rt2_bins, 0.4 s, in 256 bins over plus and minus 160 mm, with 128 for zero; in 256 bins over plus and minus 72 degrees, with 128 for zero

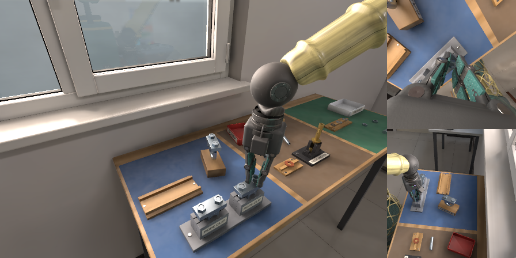R 533 -56 106, -1 0 -100, -76 -65 1, 15. Camera 238 228 465, 80 -31 -51, -36 -93 -1

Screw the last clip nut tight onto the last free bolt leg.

0 128 128 128 128 128 171 191
